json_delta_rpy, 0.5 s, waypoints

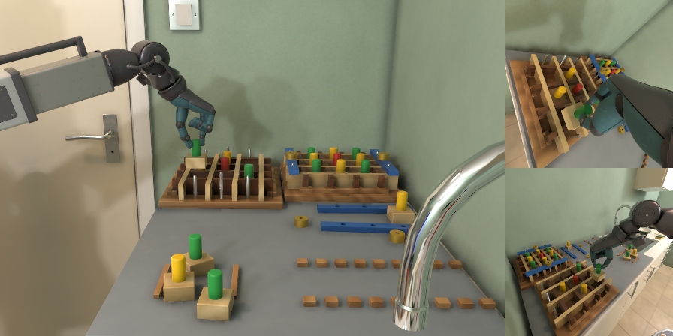R 724 221 1069, 0 -1 -100, 94 33 0, 1, tips 15 31 122, 16 63 122, 7 33 70, -8 29 64, -17 31 56. Base. Camera 555 -880 1338, 26 92 -29, 96 -27 1

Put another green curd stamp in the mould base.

{"arm": {"position": {"x": 3.8, "y": 13.5, "z": -18.0}, "rotation": {"roll": 0.4, "pitch": -0.3, "yaw": 0.2}, "grip": 0.00, "thumb": {"thumb_x": 1.1, "thumb_y": 14.3, "thumb_z": -4.5}, "index": {"index_x": 2.0, "index_y": -14.0, "index_z": -3.9}, "middle": {"middle_x": 0.0, "middle_y": 0.1, "middle_z": -0.3}, "ring": {"ring_x": -0.2, "ring_y": 0.3, "ring_z": -1.1}, "little": {"little_x": 0.5, "little_y": 0.0, "little_z": 0.7}}, "base": {"forward": -0.3, "left": 0.1, "turn_left": 0.0}}
